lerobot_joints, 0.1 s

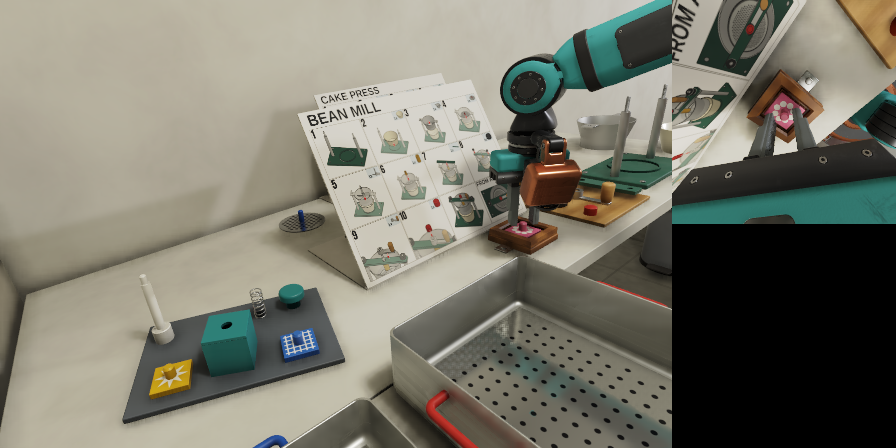R joints 40 -15 127 0 69 -123, 379 -265 45, 0 0 -100, -99 12 0, 24. Camera 712 349 343, 0 -92 -40, -99 5 -11
{"j1.pos": 39.8, "j2.pos": -15.4, "j3.pos": 126.6, "j4.pos": 0.0, "j5.pos": 68.9, "j6.pos": -122.8, "grip.pos": 22}

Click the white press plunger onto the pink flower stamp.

{"j1.pos": 36.9, "j2.pos": -14.3, "j3.pos": 123.7, "j4.pos": 0.1, "j5.pos": 70.5, "j6.pos": -119.0, "grip.pos": 22}
